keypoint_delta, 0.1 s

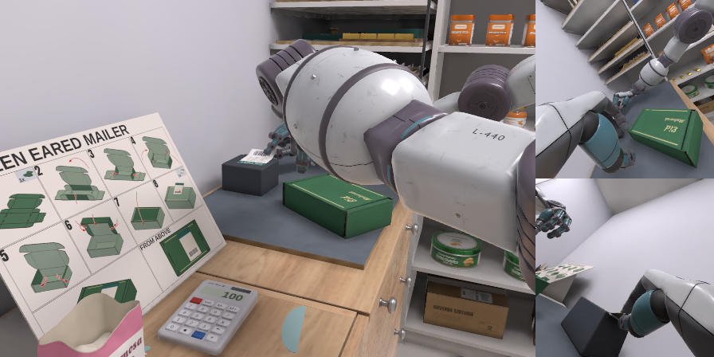R 11 326 1223, -80 47 -38, -42 -88 -21, 0, tips 21 51 153, 25 68 155, 9 54 80. L 71 232 855, 2 94 34, -8 34 -94, 38, tips 22 -29 153, 30 -87 154, 6 -87 154. Base. Camera 422, 0 31 95, 100 -1 0

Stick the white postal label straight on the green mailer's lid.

R501497502501501499501501499t501508497i502489496m500501499 L500500500500498504500501496t500500500i500500500m501500500 B500500500
